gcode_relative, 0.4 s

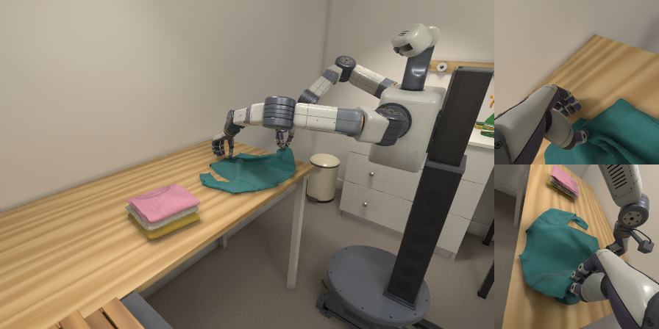R 461 160 874, 0 0 -100, 58 82 0, 0, tips 15 40 125, 22 52 126, 4 52 125, -12 47 122, -28 49 109. L 709 268 809, 0 -4 -100, -99 16 0, 39, tips 15 -20 124, 21 -73 125, 4 -74 125, -13 -74 121, -28 -76 110. Base. Camera -99 1161 1315, 55 -72 -42, -79 -61 1

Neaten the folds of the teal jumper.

T2 G91 G1 X-0.6 Y-6.2 Z17.2 A2.0 B-0.2 C-10.9 S38.5
